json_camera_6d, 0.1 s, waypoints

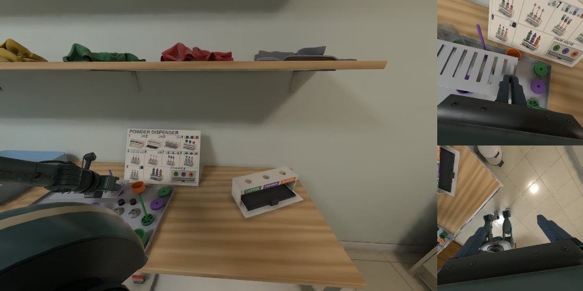R 422 16 92, 0 89 45, 83 25 -50, 110. L -406 164 573, -2 38 92, 100 -1 2, 7. Base. Head 34 27. Camera 552, 0 -89 -45
{"right": {"position": [0.422, 0.016, 0.092], "rotation": [0.562, -0.372, 0.739, 0.827, 0.252, -0.502], "gripper": 0.110}, "left": {"position": [-0.406, 0.164, 0.573], "rotation": [-0.018, -0.924, 0.382, 1.000, -0.010, 0.023], "gripper": 0.007}, "base": [0.000, 0.000, 0.000], "head": [0.597, 0.466]}

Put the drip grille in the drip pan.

{"right": {"position": [0.421, 0.015, 0.092], "rotation": [0.562, -0.372, 0.739, 0.827, 0.253, -0.502], "gripper": 0.110}, "left": {"position": [-0.375, 0.161, 0.577], "rotation": [-0.028, -0.924, 0.381, 1.000, -0.020, 0.023], "gripper": 0.000}, "base": [0.000, 0.000, 0.000], "head": [0.592, 0.466]}
